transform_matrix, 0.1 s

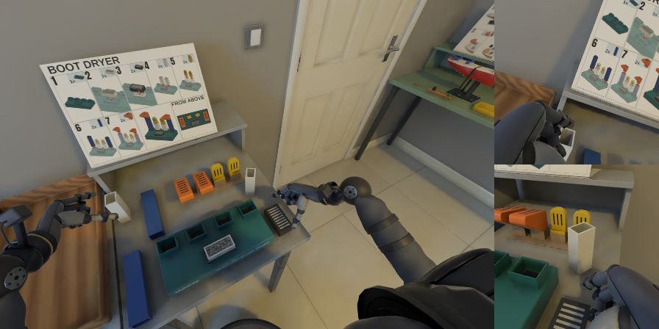R 413 -247 66, -9 57 -82, 99 15 0, 70, tips 15 -11 123, 15 105 124, 6 43 75, -10 40 67, -22 39 60. L 516 232 190, 46 -68 -57, -83 -56 0, 64, tips 15 7 124, 15 -101 125, 6 -43 74, -10 -40 66, -21 -39 60. Base. Camera 126 -26 640, 65 -23 -73, -33 -94 0
right matrix: -0.128 0.988 -0.085 0.413 0.808 0.154 0.568 -0.247 0.575 0.004 -0.818 0.066; gripper: 0.070; thumb: 0.015 -0.011 0.123; index: 0.015 0.105 0.124; middle: 0.006 0.043 0.075; ring: -0.010 0.040 0.067; little: -0.022 0.039 0.060
left matrix: 0.317 -0.830 0.459 0.516 -0.474 -0.558 -0.681 0.232 0.822 -0.002 -0.570 0.190; gripper: 0.064; thumb: 0.015 0.007 0.124; index: 0.015 -0.101 0.125; middle: 0.006 -0.043 0.074; ring: -0.010 -0.040 0.066; little: -0.021 -0.039 0.060
base: 0.000 0.000 0.000

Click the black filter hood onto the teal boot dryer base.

right matrix: -0.127 0.988 -0.088 0.413 0.812 0.154 0.563 -0.243 0.570 0.000 -0.822 0.049; thumb: 0.015 -0.012 0.123; index: 0.016 0.106 0.124; little: -0.022 0.039 0.061
left index: 0.015 -0.100 0.125; middle: 0.006 -0.043 0.073; ring: -0.010 -0.040 0.065; little: -0.021 -0.039 0.059
